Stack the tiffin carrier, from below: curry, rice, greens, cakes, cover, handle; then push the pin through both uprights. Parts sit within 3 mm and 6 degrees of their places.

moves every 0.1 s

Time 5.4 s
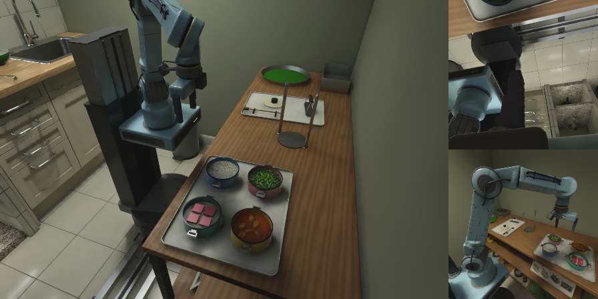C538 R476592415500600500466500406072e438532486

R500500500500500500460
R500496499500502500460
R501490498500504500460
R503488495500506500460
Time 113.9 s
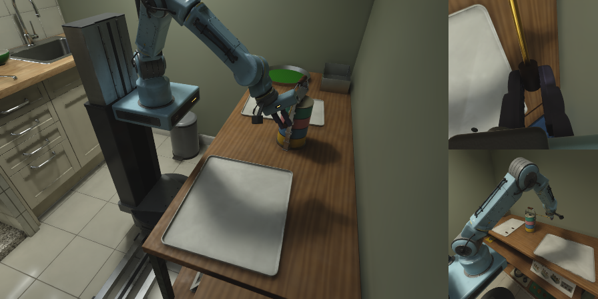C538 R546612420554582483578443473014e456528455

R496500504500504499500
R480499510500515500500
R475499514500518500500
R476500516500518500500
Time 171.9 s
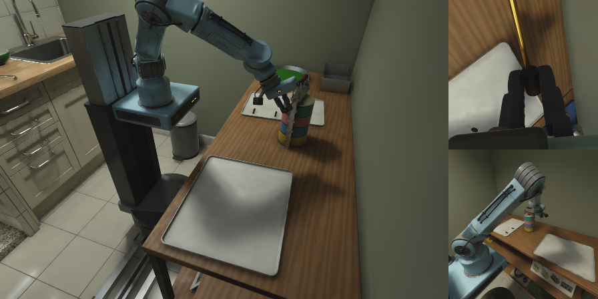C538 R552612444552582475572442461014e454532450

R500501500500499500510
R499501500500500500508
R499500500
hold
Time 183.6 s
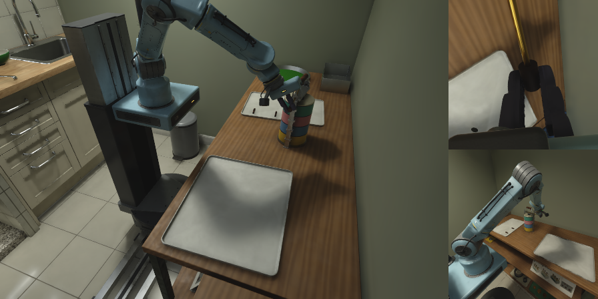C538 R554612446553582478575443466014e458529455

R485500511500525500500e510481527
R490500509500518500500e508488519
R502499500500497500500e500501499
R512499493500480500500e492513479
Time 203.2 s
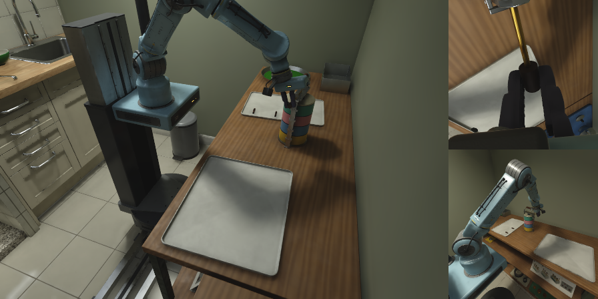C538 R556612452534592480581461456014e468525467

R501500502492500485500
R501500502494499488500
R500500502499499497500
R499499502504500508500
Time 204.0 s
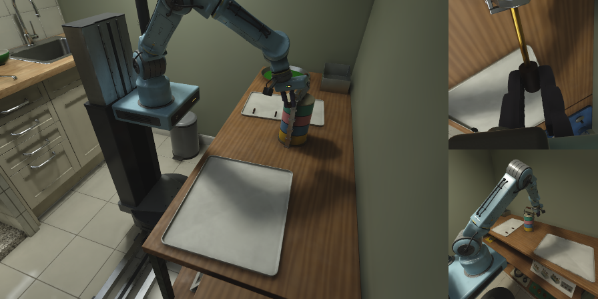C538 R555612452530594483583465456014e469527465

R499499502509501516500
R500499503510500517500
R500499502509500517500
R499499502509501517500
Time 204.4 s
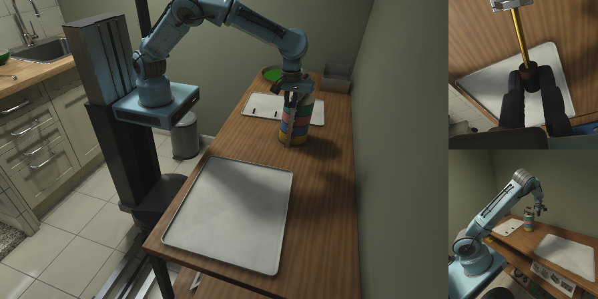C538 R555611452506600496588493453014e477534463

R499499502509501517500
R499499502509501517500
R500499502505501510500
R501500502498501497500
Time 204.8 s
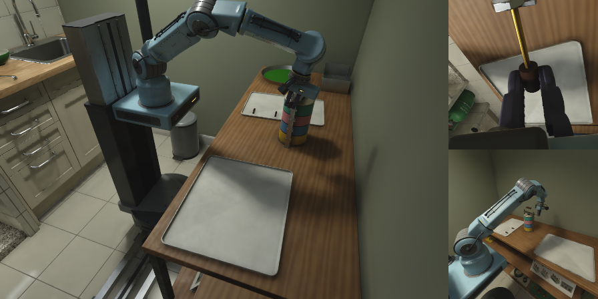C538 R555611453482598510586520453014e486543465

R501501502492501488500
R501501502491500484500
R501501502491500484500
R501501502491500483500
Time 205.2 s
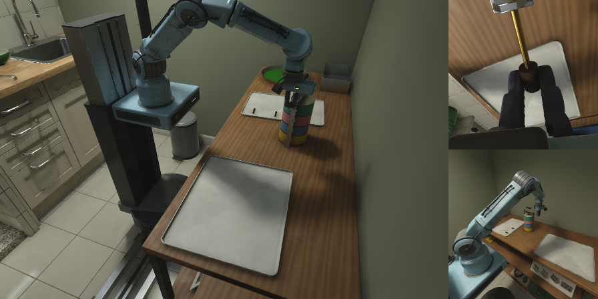C538 R555611453503600497587496452014e477534464

R502501501491500483500
R502500501491500484500e482484504
R501500501491500484500
R501501501491499483500
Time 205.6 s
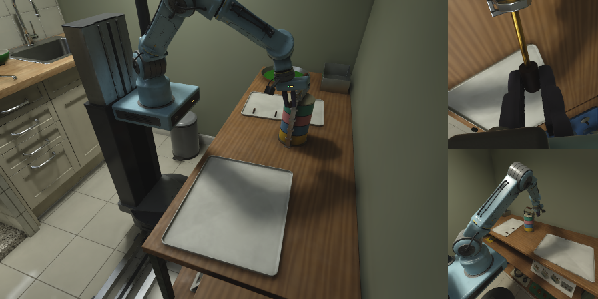C538 R556612452528595484583468454014e469526466

R501500501491499484500
R501500501492499486500
R501500502493500487500
R500500502496499492500
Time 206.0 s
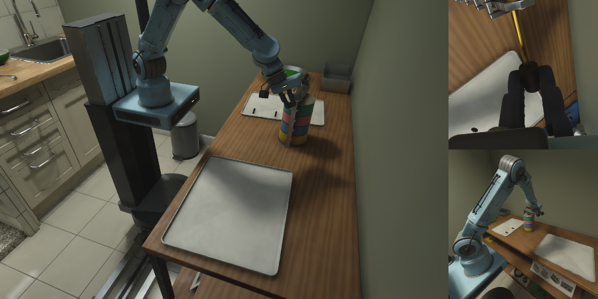C538 R556612452548584473573445459014e468520475

R500500502498499497500
hold
hold
R500500502503500506500e495508482
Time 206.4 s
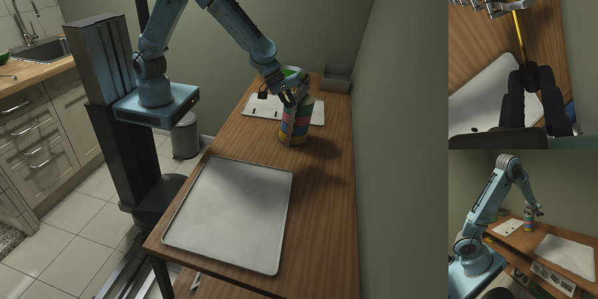C538 R556612452550582472572442461014e469519478

R500499502506500511500
R500500501508500514500
R500499502509500515500
R499499502510500516500
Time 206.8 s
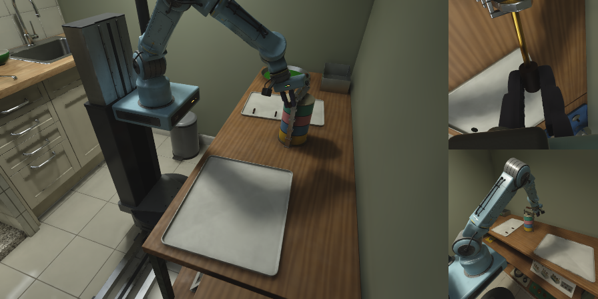C538 R556612453533593481581462456014e468525467

R499499502509501516500
R499499503509501517500
R499499503509500516500
R500499502510500516500
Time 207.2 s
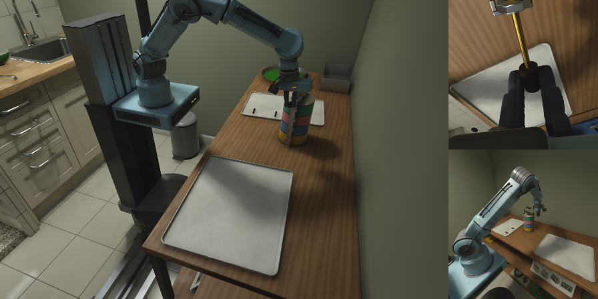C538 R555611453509599495587489453014e475532464

R500499502509501517500
R500499502509501517500
R499499502509501517500
hold
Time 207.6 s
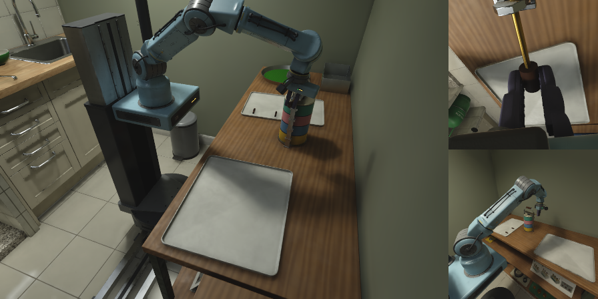C538 R555611453485598509586518453014e485542465

R501500502497501496500
R501501502492501487500
R501501502491500484500e476478496
R501501502491500484500
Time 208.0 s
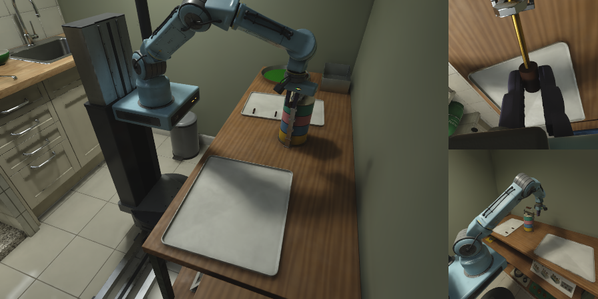C538 R555611453498600501587502451014e479536464

R501501501491500484500
R501500501491500484500
R502500501490500483500
R502500501490500483500
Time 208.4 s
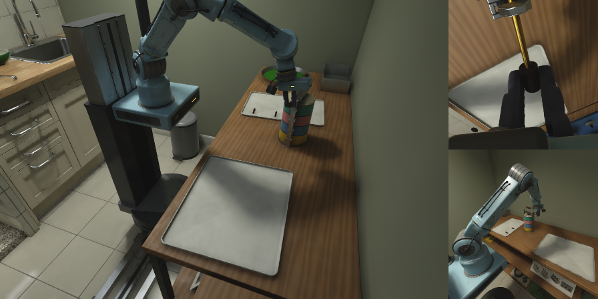C538 R556612453523596487584474453014e471528466

R501500501491500484500
R501500501492500485500e493485514
R501500501492500486500
R501500501493499488500
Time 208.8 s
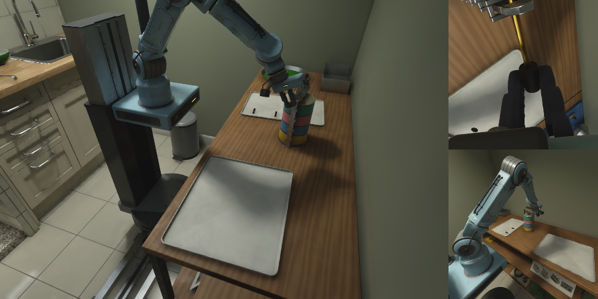C538 R557612453544586475575449458014e468521473

R500500502498499496500
R500500502504500506500
R500500502507500511500
R500499502508500514500
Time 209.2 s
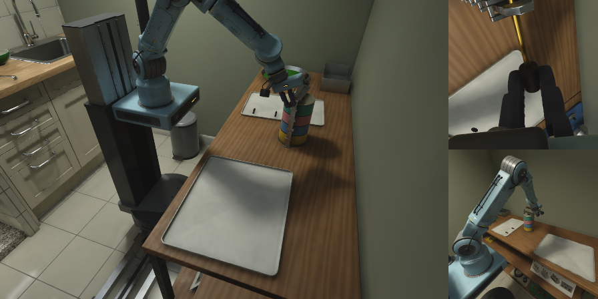C538 R556612453540589477578454457014e468522470

R499499502508500516500
R499499502509500516500
R499499502510500516500
R499499503510500516500
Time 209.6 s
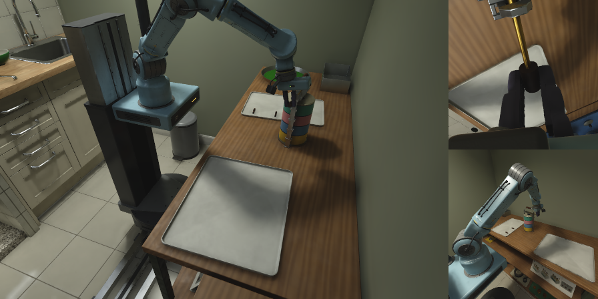C538 R556612453517598490586480453014e472529465

R500499503510500516500
R500499502509500517500
R500499502509501517500
R499499502509501517500
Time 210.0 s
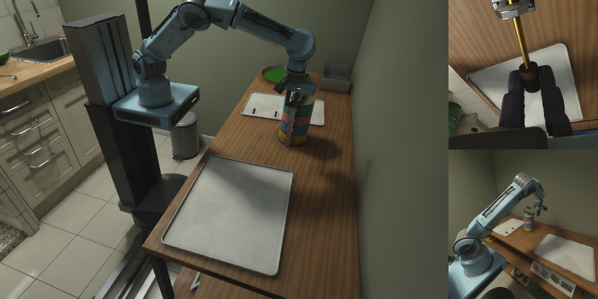C538 R555611454493600504587508452014e482538464

R500499502507500514500
R500500502500501502500
R501501501494501490500
R500501501491501485500
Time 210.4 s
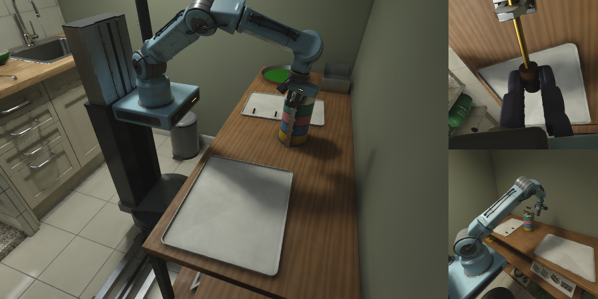C538 R555611454487599508586515452014e484540465

R501501502491500484500
R501500502491500484500e476480499
R501500501491500483500
R501500501490500483500
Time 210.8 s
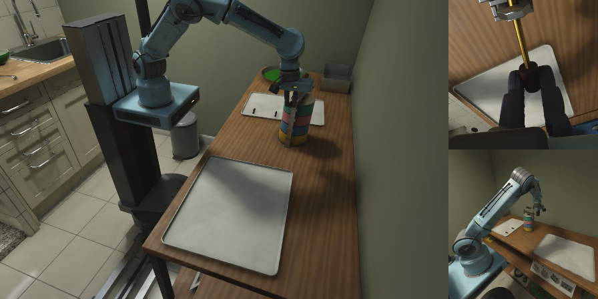C538 R556612454514599492586484452014e474531465

R501500501490500484500
R502500501491500484500
R502501501491500484500
R501500501492500485500
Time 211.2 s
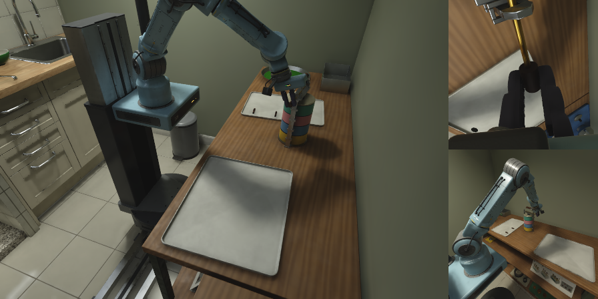C538 R557612453537590478579457456014e469523470

R501500501493500487500
R501500502496499492500
R500500502501499502500
R499499502505499510500
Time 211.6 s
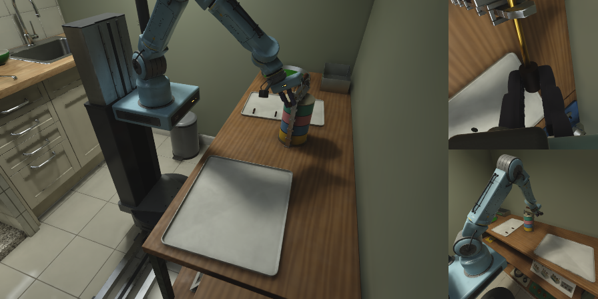C538 R557612453547584473573445459014e469520475

R500499502508500513500
R499499502509500515500
R499499502509500516500
R499499502510500516500
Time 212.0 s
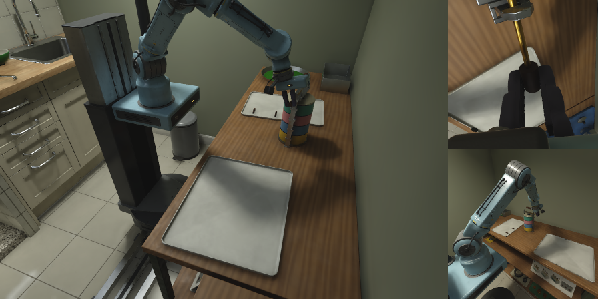C538 R556612454526595485584470454014e471527467

R499499503510500516500
R500499503509500516500
R500499502509500517500
R500499502509501517500
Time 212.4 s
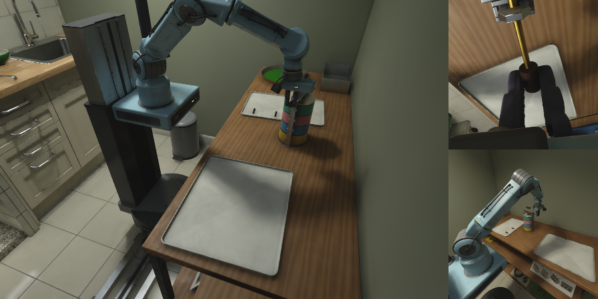C538 R556611454505600497588494452014e478535465

R499499502509501517500
R499499502509501516500
R500500502504500507500
R501501501496500494500
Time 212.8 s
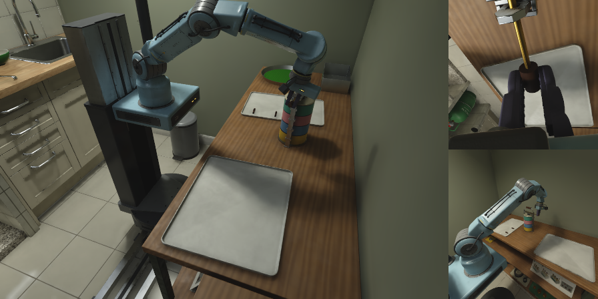C538 R556611454483598511586520453014e487543466

R501501502491501486500
R501501502490501484500e474477496
R501500502491500484500
R501500502491500483500
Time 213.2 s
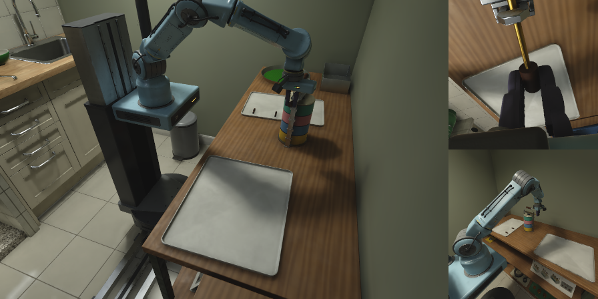C538 R556611454505600497587494452014e477534465

R501500501491500483500
R501500501491500484500
R502500501491500484500
R502500501491500484500
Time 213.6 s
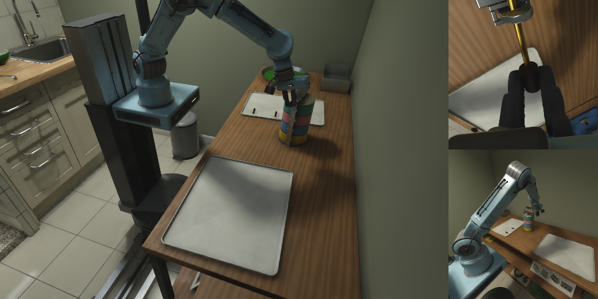C538 R557612454529594483582466454014e470526468

R501500501491500484500
R501500501492500486500
R501500502494499489500
R500500502496499493500
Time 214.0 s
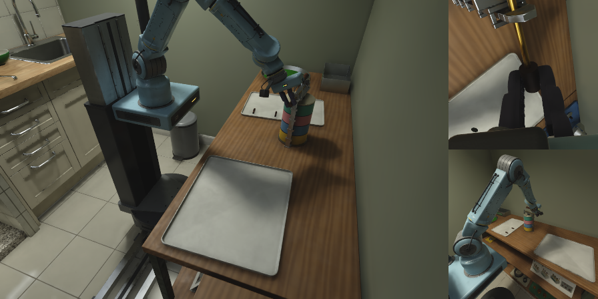C538 R557612454548583473573445459014e470519478

hold
hold
hold
R500500502503500505500e494508481
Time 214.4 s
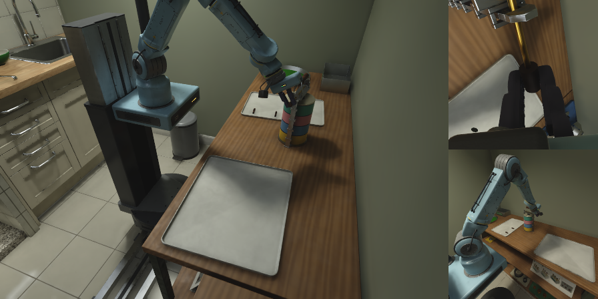C538 R557612454550582471571442460014e470518480

R500499502506500511500
R500499501508499514500
R500499502509500515500
R499499502510500516500
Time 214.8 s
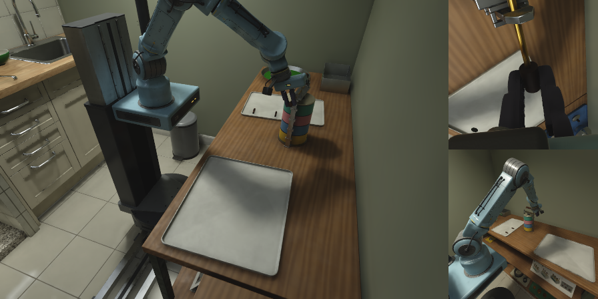C538 R557612454533592481581462456014e469525469

R500499502510500516500
R500499502509500516500
R500498503509500516500
R500499503510500517500
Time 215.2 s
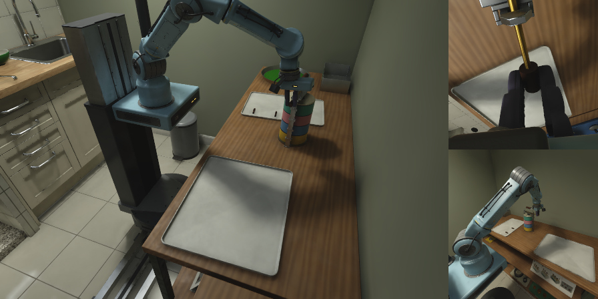C538 R556611455509599495587490452014e476532465

R500499502509500517500
R500499502509500517500
R500499502509500517500
hold
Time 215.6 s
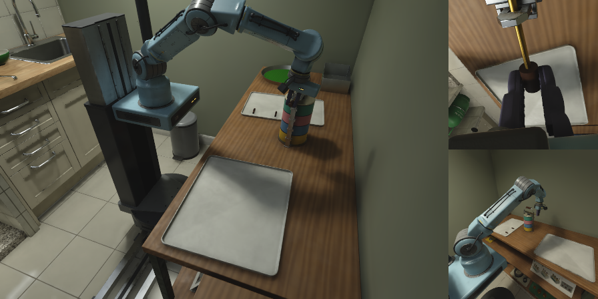C538 R556611455484598509587518454014e486542466

R501500502497501496500
R500501502492501487500
R500501502491501484500
R501501502491500484500
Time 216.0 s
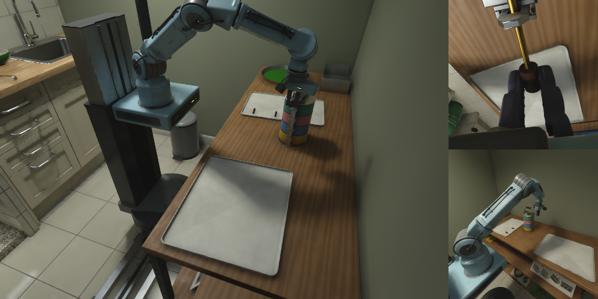C538 R556611455498600501588502452014e481536465

R501500502491500483500e477480498
R501500501491500483500
R501500501491500483500
R501500501491500484500
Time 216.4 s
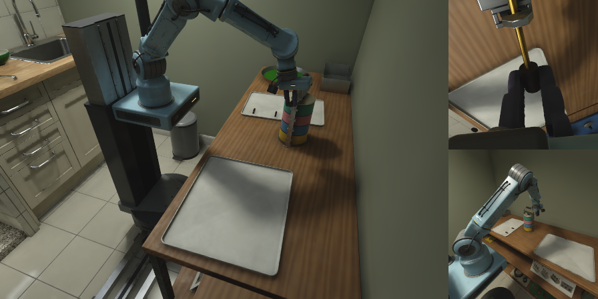C538 R557612455523596487585474454014e472528466

R501500501491500484500
R501500501492500484500
R501500501493500486500
R501500501494500488500
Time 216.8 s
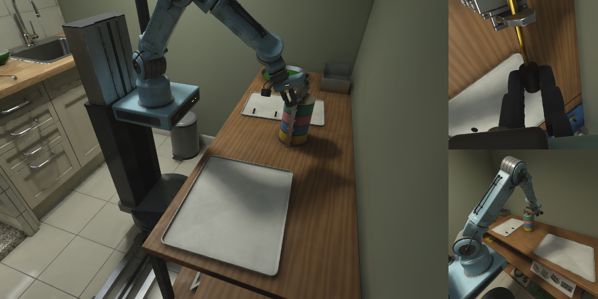C538 R558612454544586476576450458014e469521473

R500500502498499496500e500496506
R500499502503499507500
R500499501507500512500
R500499501508500514500
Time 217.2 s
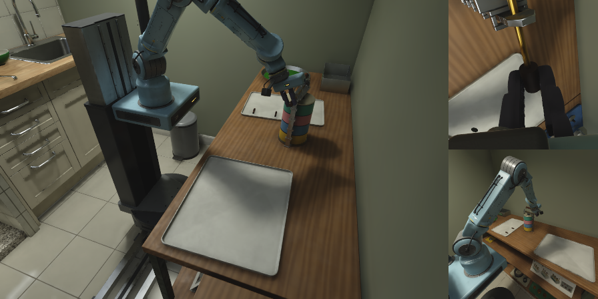C538 R557612455542588477577452458014e469523471

R499499501509500516500
R499499502509501517500
R499499502509501517500
R500499502509500517500
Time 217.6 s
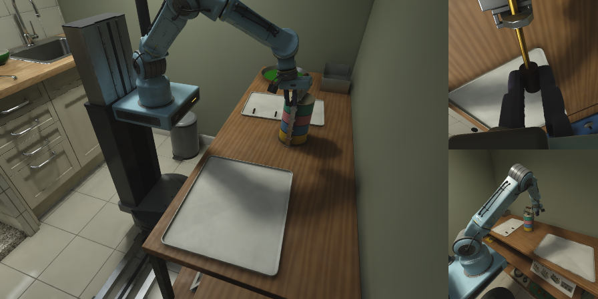C538 R557612455516598491586481453014e474530466

R500499502510500516500
R500499502509500516500
R499498501509500517500
R499498501508501517500
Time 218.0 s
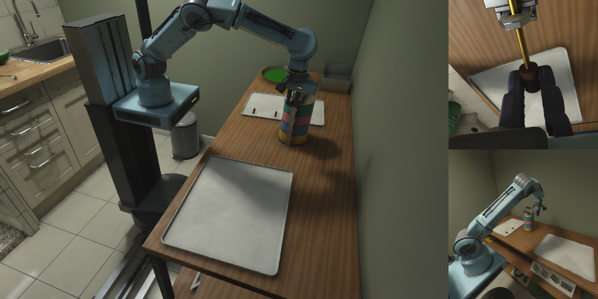C538 R556611455492600505588509453014e483539465

R500499502506501512500
R501500501499501500500
R501501501493501489500
R501501501491501484500
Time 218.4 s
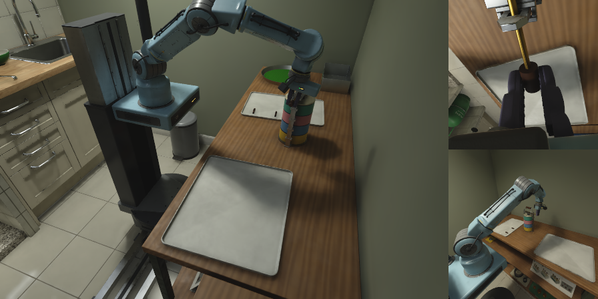C538 R557611456487599507587515453014e484539466

R501501502491500483500
R501501502491500483500
R501500501491500484500
R501500501491500483500
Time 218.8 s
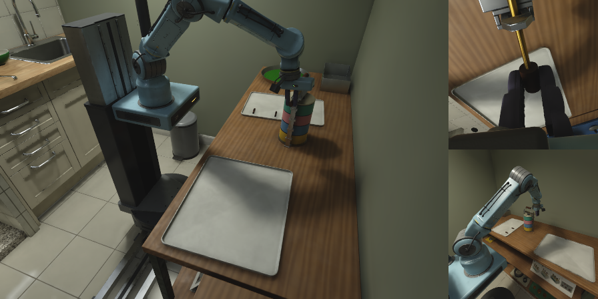C538 R557612455516598491586482453014e475530467

R501501501491500483500
R501501501491500484500
R502500501492500485500e492485514
R502500501492500486500
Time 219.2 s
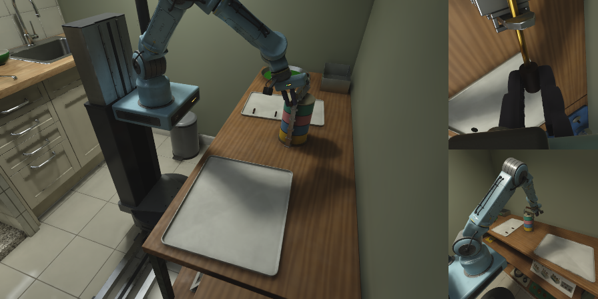C538 R558612455539590479578456457014e470522472

R501500501493500487500
R500500502497500495500
R500499502503499505500
R500500501506499511500
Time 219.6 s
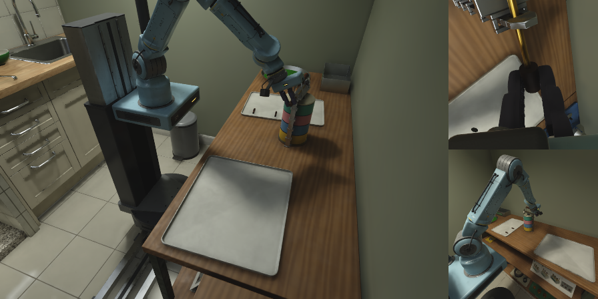C538 R558612455545586475575449459014e470520475

R500499501508500514500
R500499502509500515500
R500499502509500516500
R500499502509500517500
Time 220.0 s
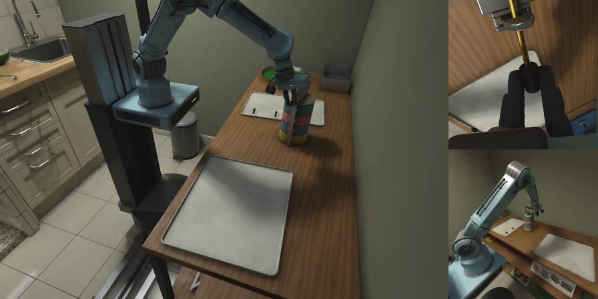C538 R557612456525596487584472454014e472527468

R500499502509500517500
R500499502510500517500
R500499502509500517500
R500499502508500517500
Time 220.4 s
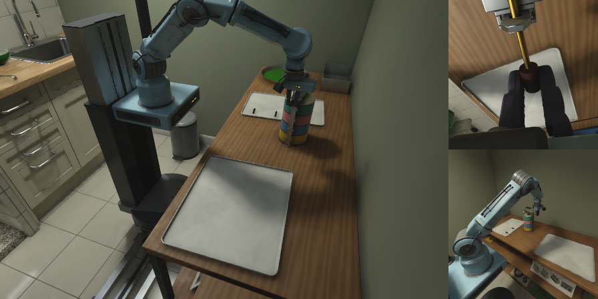C538 R557611456499600501588501453014e480536466

R499499502508501517500
R500499502508501515500
R500500502502500503500
R501501501494501490500
